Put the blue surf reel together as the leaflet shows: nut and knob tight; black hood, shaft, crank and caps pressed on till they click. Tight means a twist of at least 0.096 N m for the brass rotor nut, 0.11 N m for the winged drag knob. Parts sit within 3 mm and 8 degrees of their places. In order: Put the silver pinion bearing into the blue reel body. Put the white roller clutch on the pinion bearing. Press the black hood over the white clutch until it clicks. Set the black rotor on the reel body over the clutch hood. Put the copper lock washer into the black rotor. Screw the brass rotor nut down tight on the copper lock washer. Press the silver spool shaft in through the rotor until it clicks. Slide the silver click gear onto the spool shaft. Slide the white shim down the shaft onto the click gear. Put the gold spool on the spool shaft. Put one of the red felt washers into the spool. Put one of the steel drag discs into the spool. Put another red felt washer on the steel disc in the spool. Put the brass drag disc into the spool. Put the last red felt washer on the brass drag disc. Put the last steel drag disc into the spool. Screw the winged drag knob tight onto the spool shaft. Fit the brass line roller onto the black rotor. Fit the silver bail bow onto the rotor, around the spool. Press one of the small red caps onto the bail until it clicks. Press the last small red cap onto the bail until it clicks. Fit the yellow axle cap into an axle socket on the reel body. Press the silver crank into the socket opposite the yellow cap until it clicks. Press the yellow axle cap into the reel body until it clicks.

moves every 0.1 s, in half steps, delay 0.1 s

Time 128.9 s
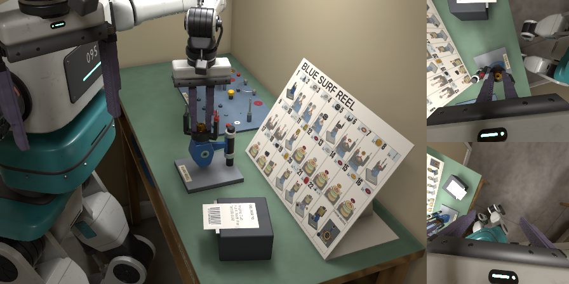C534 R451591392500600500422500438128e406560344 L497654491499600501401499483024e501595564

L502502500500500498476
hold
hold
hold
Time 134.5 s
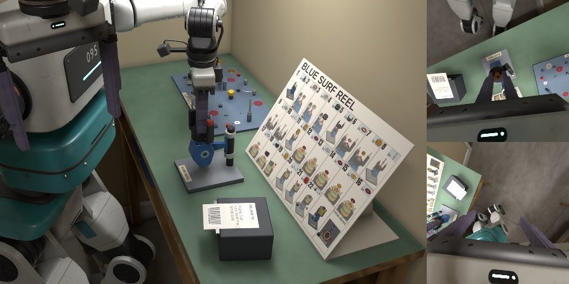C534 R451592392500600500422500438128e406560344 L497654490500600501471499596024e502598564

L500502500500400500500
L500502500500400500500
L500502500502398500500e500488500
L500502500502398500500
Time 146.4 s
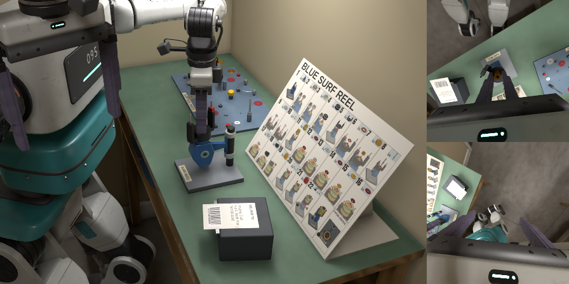C534 R451592392500600500422500438128e406560344 L497654490499600501480499598025e502601564

L500504500502398498500
L500504500502398498500
L500504502500400500500
L502504502500400500500
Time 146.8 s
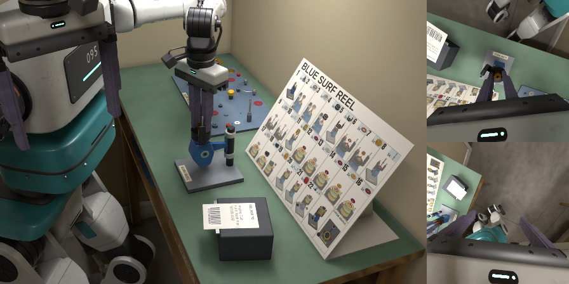C534 R451592392500600500422500438128e406560344 L497654490500600501422499563024e502599564

L502504500502398500500e502492500
L502504500502400500500
L500504500500434500476
L502504500500476500500
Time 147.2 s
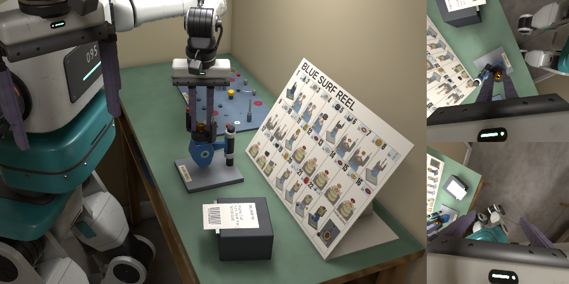C534 R451592392500600500422500438128e406560344 L497654490499600501401500484024e501598564

L502504500500496500500
hold
hold
hold
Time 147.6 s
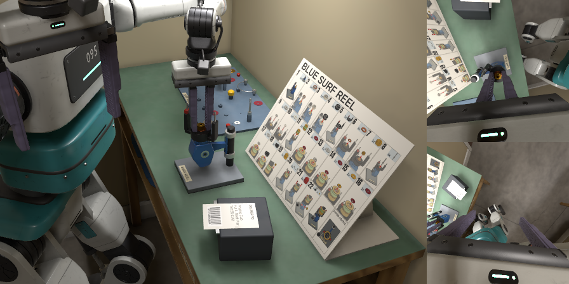C534 R451592392500600500422500438128e406560344 L497654490499600501402499479023e501598564

hold
L502504500500510500500
L502504500500520500500
L502504502500524500500
L502504502500526500500
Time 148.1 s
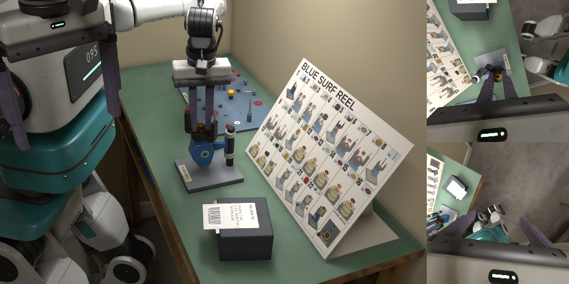C534 R451592392500600500422500438128e406560344 L497654490499600501401499486022e502598564

L502504502500526500500
L502504502502528500500
L502504500502544500500
L502504500500564500500
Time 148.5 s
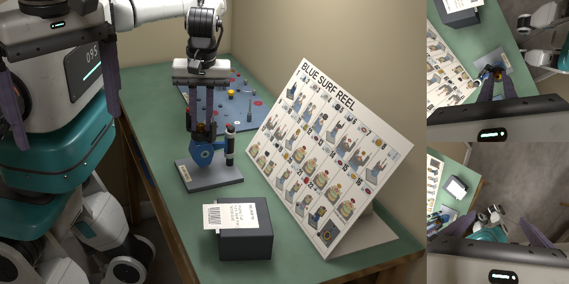C534 R451592392500600500422500438128e406560344 L497654490499600501400499509022e502599563

L502504502498574500500e499500504
L500504502500576500500
L500504502500576500500
L500504502500576500500
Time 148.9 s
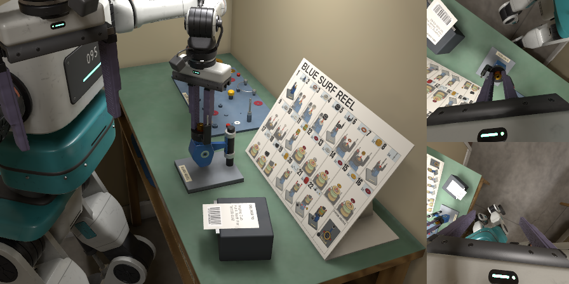C534 R451592392500600500422500438128e406560344 L497654490500600501420499560022e502599564

L500504502500576502500
L500504502500576502500
L500504502500576500500
L500504502500576500500e500502500
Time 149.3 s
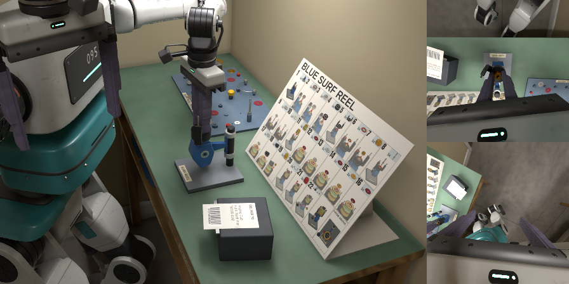C534 R451592392500600500422500438128e406560344 L497654490499600500465499594022e502601564

L500504502502576502500
L500504502502574502500
L500504502500558500500
L501504504500540500500
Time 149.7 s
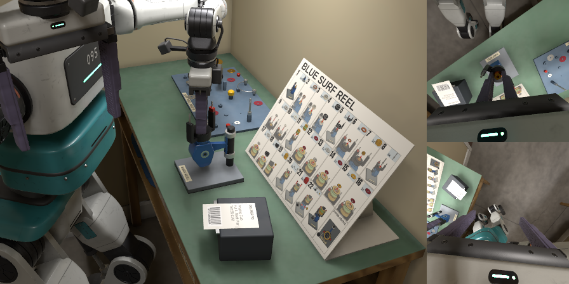C534 R451592392500600500422500438128e406560344 L497654490499600501518499598022e502601563

L501504504500530500500
L501504504502526500500
L501504504502526500500
L501504504500528502500
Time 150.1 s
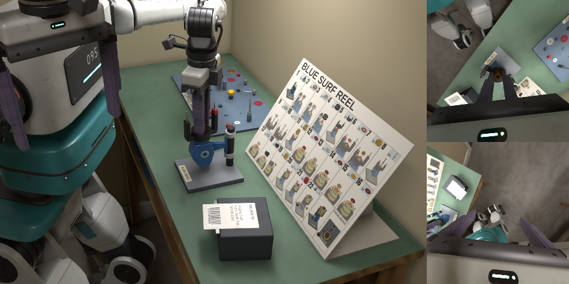C534 R451592392500600500422500438128e406560344 L497654490500600501539499592022e502602563

L501504504500544502500e498498502
L501504504502564500500
L501504504502572500500
L501504504502574502500
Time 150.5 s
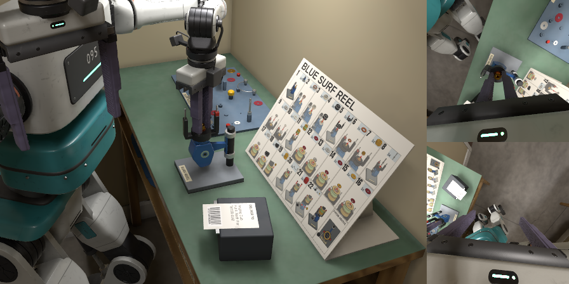C534 R451592392500600500422500438128e406560344 L497654490500600500571500571022e502602563

L501504504502576502500
L501506504500572500500
L501506504500548500500
L501504504502520500500
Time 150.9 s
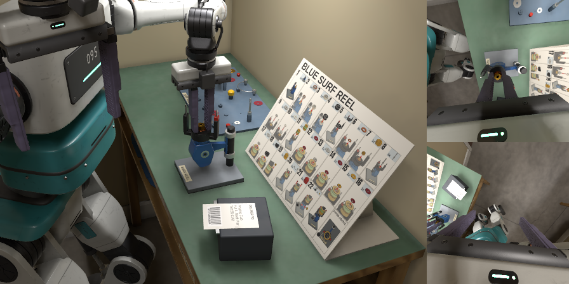C534 R451592392500600500422500438128e406560344 L497654490500600500596500526022e502603563

hold
hold
L500500500500500500500
hold
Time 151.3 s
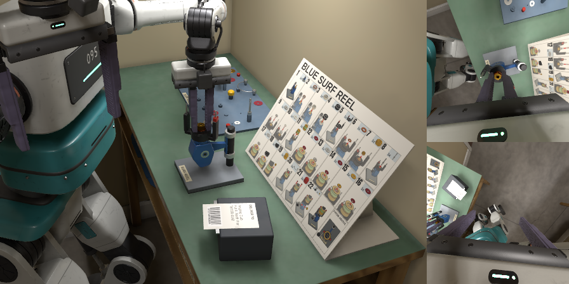C534 R451592392500600500422500438128e406560344 L497654490500600500597500523022e502603563

hold
hold
L500500502500500500510
L500500500500500500505
hold
